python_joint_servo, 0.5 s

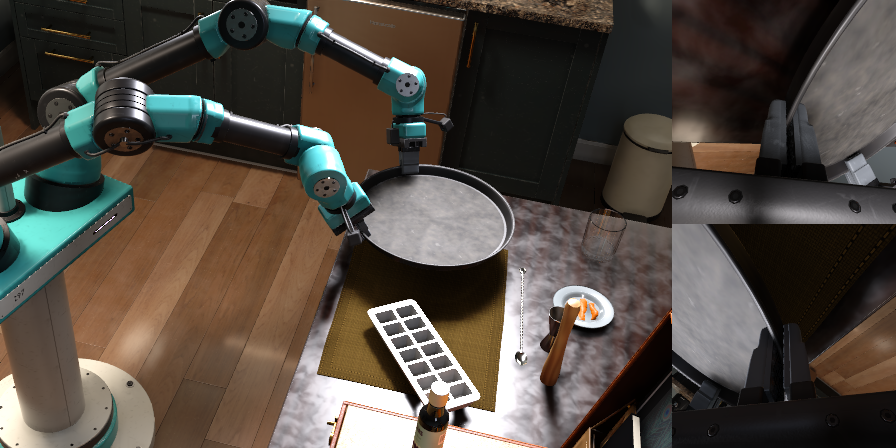R joints -33 63 60 -11 39 77, 770 201 85, 33 39 -86, -55 -66 -50, 5. L joints 15 46 57 11 61 19, 768 459 86, 32 -40 -86, 57 -65 51, 3. Camera 1289 -1102 1230, -31 71 -63, 89 46 7
right.servo_j([-0.577, 1.107, 1.046, -0.195, 0.681, 1.346])
right.gripper.move(0.005)
left.servo_j([0.262, 0.799, 0.997, 0.185, 1.058, 0.324])
left.gripper.move(0.003)

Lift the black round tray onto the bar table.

right.servo_j([-0.611, 1.179, 1.063, -0.224, 0.594, 1.416])
right.gripper.move(0.000)
left.servo_j([0.346, 0.833, 1.006, 0.224, 1.026, 0.199])
left.gripper.move(0.000)
